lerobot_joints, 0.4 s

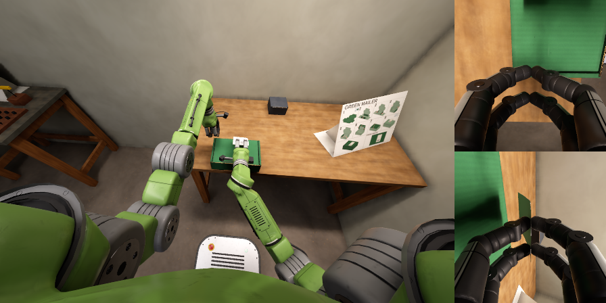R joints -37 -20 25 104 -28 -62 62, 554 -20 174, 94 0 -34, 34 0 94, 0, tips 18 -5 147, 18 7 147, -18 7 146, -18 -7 146. L joints -5 24 62 15 51 -123 48, 626 120 153, 1 -14 -99, -100 0 -1, 0, tips 18 7 146, 18 -6 146, -18 -7 146, -18 6 146. Torso joints 730. Base. Camera 103 7 765, 56 5 -83, 9 -100 0
{"right_j1.pos": -36.8, "right_j2.pos": -19.8, "right_j3.pos": 25.2, "right_j4.pos": 103.8, "right_j5.pos": -27.9, "right_j6.pos": -62.0, "right_j7.pos": 61.5, "right_grip.pos": 0, "right_thumb_x.pos": 18.5, "right_thumb_y.pos": -5.4, "right_thumb_z.pos": 146.6, "right_index_x.pos": 18.4, "right_index_y.pos": 7.2, "right_index_z.pos": 147.1, "right_middle_x.pos": -18.4, "right_middle_y.pos": 6.8, "right_middle_z.pos": 146.5, "right_ring_x.pos": -18.4, "right_ring_y.pos": -6.7, "right_ring_z.pos": 146.1, "left_j1.pos": -4.6, "left_j2.pos": 23.6, "left_j3.pos": 61.6, "left_j4.pos": 15.0, "left_j5.pos": 50.5, "left_j6.pos": -123.0, "left_j7.pos": 48.3, "left_grip.pos": 0, "left_thumb_x.pos": 18.1, "left_thumb_y.pos": 7.4, "left_thumb_z.pos": 145.7, "left_index_x.pos": 18.4, "left_index_y.pos": -5.8, "left_index_z.pos": 145.6, "left_middle_x.pos": -18.4, "left_middle_y.pos": -7.0, "left_middle_z.pos": 145.8, "left_ring_x.pos": -18.4, "left_ring_y.pos": 6.2, "left_ring_z.pos": 145.9, "t1.pos": 730.1, "forward.pos": 0.0, "left.pos": 0.0, "turn_left.pos": 0.0}

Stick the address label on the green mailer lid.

{"right_j1.pos": -36.6, "right_j2.pos": -19.7, "right_j3.pos": 25.2, "right_j4.pos": 103.5, "right_j5.pos": -27.8, "right_j6.pos": -61.9, "right_j7.pos": 61.3, "right_grip.pos": 0, "right_thumb_x.pos": 18.5, "right_thumb_y.pos": -0.5, "right_thumb_z.pos": 144.2, "right_index_x.pos": 18.4, "right_index_y.pos": 1.0, "right_index_z.pos": 144.4, "right_middle_x.pos": -18.4, "right_middle_y.pos": 3.7, "right_middle_z.pos": 145.3, "right_ring_x.pos": -18.4, "right_ring_y.pos": -4.5, "right_ring_z.pos": 144.5, "left_j1.pos": -4.6, "left_j2.pos": 23.9, "left_j3.pos": 61.3, "left_j4.pos": 15.0, "left_j5.pos": 50.5, "left_j6.pos": -122.9, "left_j7.pos": 48.2, "left_grip.pos": 0, "left_thumb_x.pos": 18.1, "left_thumb_y.pos": 4.4, "left_thumb_z.pos": 144.7, "left_index_x.pos": 18.4, "left_index_y.pos": -3.3, "left_index_z.pos": 144.6, "left_middle_x.pos": -18.4, "left_middle_y.pos": -3.0, "left_middle_z.pos": 144.8, "left_ring_x.pos": -18.4, "left_ring_y.pos": 2.6, "left_ring_z.pos": 144.0, "t1.pos": 730.0, "forward.pos": -0.4, "left.pos": 0.0, "turn_left.pos": 0.0}
